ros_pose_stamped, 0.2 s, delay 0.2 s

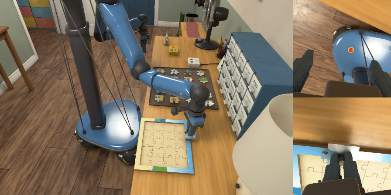R 406 -619 56, 0 1 -100, 9 -100 -1, 11. L 290 250 53, 0 0 -100, 0 -100 0, 94. Base. Camera 131 -1174 750, 10 76 -64, 99 -13 0
right_pose: {position: {x: 0.4060, y: -0.6189, z: 0.0558}, orientation: {x: -0.999, y: -0.045, z: 0.002, w: 0.004}}
right_gripper: {position: 0.0107}
left_pose: {position: {x: 0.2899, y: 0.2502, z: 0.0526}, orientation: {x: 1.000, y: 0.000, z: 0.001, w: 0.001}}
left_gripper: {position: 0.0940}
base: {forward: 0.0000, left: 0.0000, turn_left: 0.000}

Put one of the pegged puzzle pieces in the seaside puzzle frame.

right_pose: {position: {x: 0.3525, y: -0.7145, z: 0.0564}, orientation: {x: -0.999, y: -0.049, z: 0.003, w: 0.000}}
right_gripper: {position: 0.0000}
